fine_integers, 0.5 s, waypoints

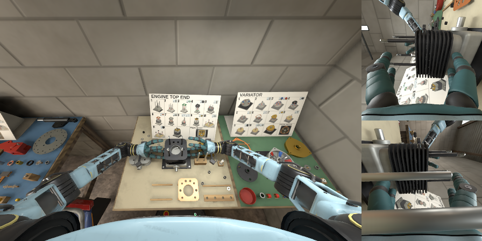R 421 -50 921, 1 100 4, 0 -4 100, 112, tips 18 -66 131, 19 66 131, -19 66 131, -19 -66 131. L 407 99 920, -1 -100 4, 0 -4 -100, 112, tips 19 66 131, 19 -66 131, -19 -66 131, -19 66 131. Base. Head 0 52. Camera 129 0 1526, 62 0 -79, 0 -100 0
42120,-4950,92087,89,21773,22591,11170,1829,-6628,13140,1857,6558,13116,-1857,6552,13098,-1857,-6590,13121,40715,9871,92035,-60,-21782,22575,11170,1896,6643,13107,1857,-6587,13104,-1857,-6613,13090,-1857,6627,13110,0,0,0,-10,9010

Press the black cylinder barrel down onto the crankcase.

42135,-4304,92052,94,21783,22578,11170,1833,-6624,13143,1857,6556,13133,-1857,6537,13115,-1857,-6564,13135,40715,9264,92023,-48,-21798,22563,11156,1891,6638,13111,1857,-6544,13138,-1857,-6546,13098,-1857,6658,13079,11,-4,-1,-8,9007
